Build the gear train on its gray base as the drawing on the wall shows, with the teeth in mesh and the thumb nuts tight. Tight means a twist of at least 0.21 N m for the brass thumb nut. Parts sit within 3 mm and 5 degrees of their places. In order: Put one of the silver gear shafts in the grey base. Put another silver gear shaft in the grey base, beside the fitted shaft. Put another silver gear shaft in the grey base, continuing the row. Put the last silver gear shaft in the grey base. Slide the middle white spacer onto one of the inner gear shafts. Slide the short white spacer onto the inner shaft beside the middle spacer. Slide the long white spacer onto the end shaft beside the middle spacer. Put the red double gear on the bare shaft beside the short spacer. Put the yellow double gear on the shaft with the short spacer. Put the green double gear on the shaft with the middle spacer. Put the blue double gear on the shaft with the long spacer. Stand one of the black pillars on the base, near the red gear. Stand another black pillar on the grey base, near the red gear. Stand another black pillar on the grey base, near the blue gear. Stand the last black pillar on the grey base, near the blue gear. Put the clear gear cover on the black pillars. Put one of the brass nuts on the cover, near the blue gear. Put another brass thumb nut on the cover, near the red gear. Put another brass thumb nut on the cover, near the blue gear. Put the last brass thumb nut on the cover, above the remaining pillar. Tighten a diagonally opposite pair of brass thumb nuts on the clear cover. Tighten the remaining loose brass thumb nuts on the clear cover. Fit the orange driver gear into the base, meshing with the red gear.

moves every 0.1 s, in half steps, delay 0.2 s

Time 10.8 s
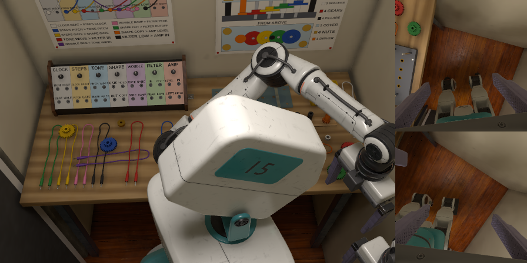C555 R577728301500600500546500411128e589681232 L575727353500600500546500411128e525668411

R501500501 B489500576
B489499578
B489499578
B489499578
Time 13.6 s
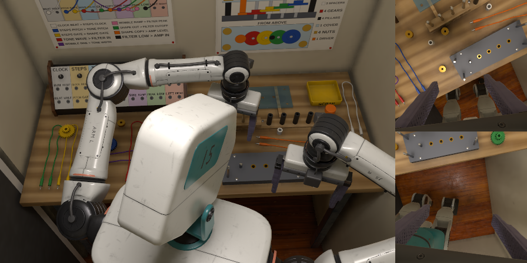C555 R553728356500600500595500470128e611681313 L512743416500600499595500470088e437681407

L486558588501500501460
L487558587503500500470
L487556584e516532507
L488552580
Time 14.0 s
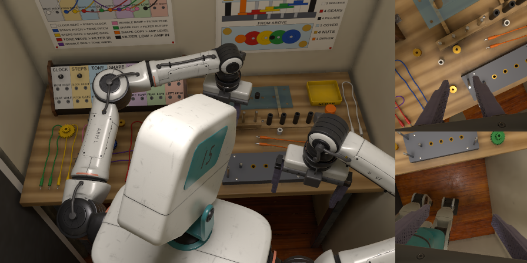C555 R553728356500600500595500470128e611681313 L509756436500600499595500469048e439691410

L491546571
L495534550
L497518530
L500506514
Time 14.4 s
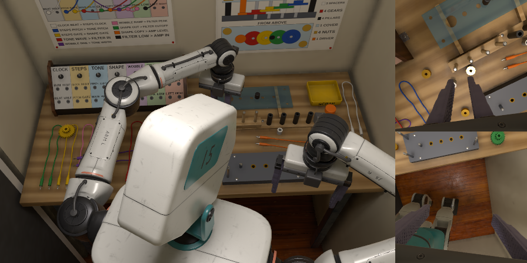C555 R553728356500600500595500470128e611681313 L506767452500600499595500470028e444698410

hold
L500500500
hold
L500502500
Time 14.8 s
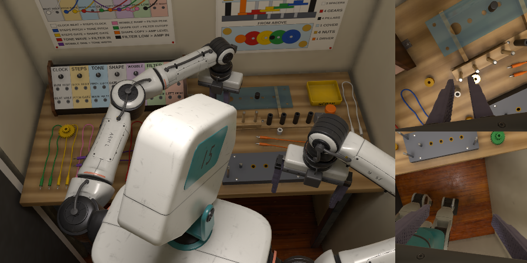C555 R553728356500600500595500470128e611681313 L506769455500600500595500469028e445699410

L499512501
L499524501
L499536501
L500542500
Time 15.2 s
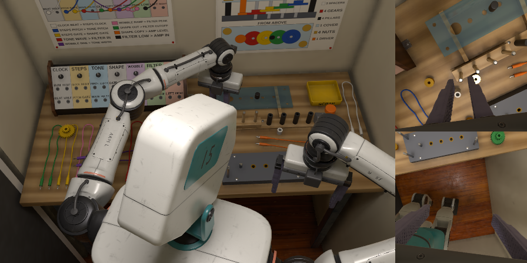C555 R553728356500600500595500470128e611681313 L505770455500600500595500469028e445700411

L500534500
L500522500
L500510500
hold
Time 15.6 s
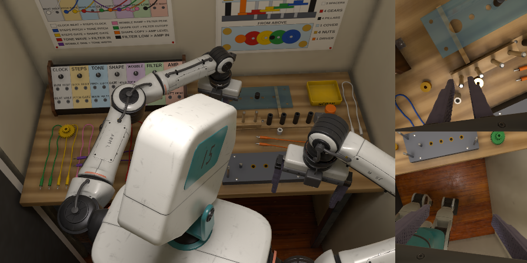C555 R553728356500600500595500470128e611681313 L505778455500600500595500469028e445704411

hold
L501500499499500499472
hold
hold
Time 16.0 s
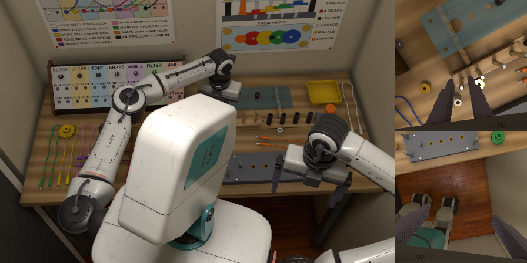C555 R553728356500600500595500470128e611681313 L505779455500600500595500469028e445705411

hold
hold
hold
hold
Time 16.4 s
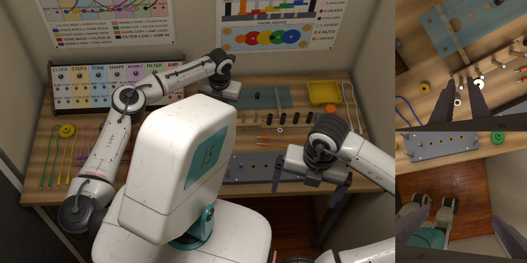C555 R553728356500600500595500470128e611681313 L505779455501600500595499469009e445705411

hold
L500482500
L500462500
L503450494e503468497
L508448486
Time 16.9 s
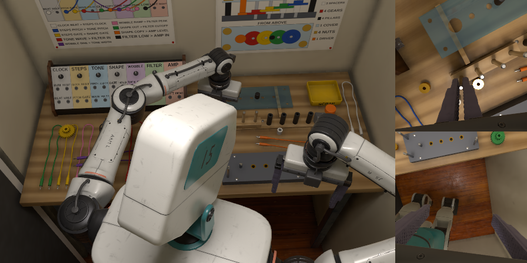C555 R553728356500600500595500470128e611681313 L505776455501600500595499470008e444703411

L519452468
L531464449
L542476432
L548486419
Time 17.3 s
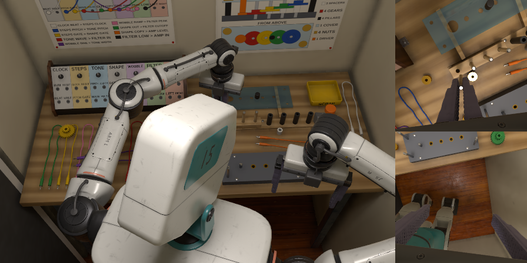C555 R553728356500600500595500470128e611681313 L508766450501600500595499470008e444696410

L551492413e522480491
L552496412
L552500412
L551504413
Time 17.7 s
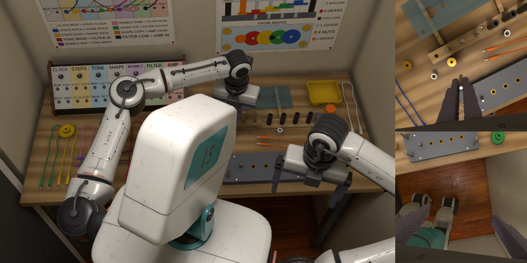C555 R553728356500600500595500470128e611681313 L519763432500600500595500470008e449692408

L544514426
L536522441
L521526463
L509524484500500500500e511504497
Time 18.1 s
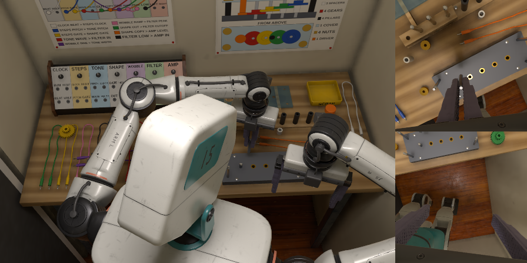C555 R553728356500600500595500470128e611681313 L530765414500600500595500470008e456692405

L503514497
L501504499
hold
hold
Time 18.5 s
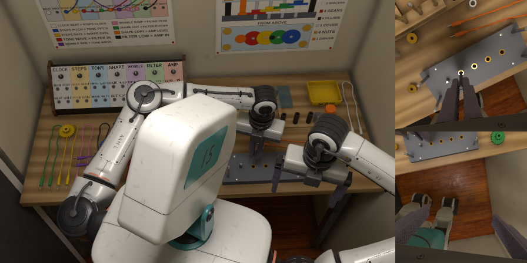C555 R553728356500600500595500470128e611681313 L532769411500600500595500470008e457693405

L500512503
L499524504
L500528503
L500524500
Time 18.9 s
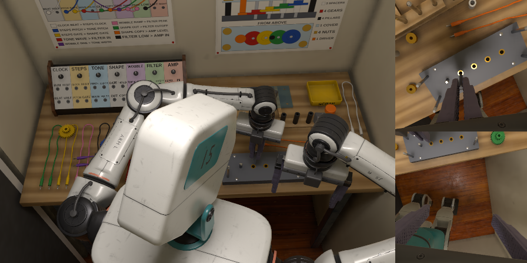C555 R553728356500600500595500470128e611681313 L532771411500600500595500470008e457695405

L500522500
L500522500
L500522500
L500518500
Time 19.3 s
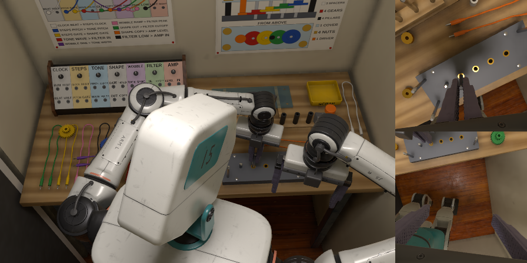C555 R553728356500600500595500470128e611681313 L532776411500600500595500470008e458698406

L500510500
hold
hold
L501502501500500500514
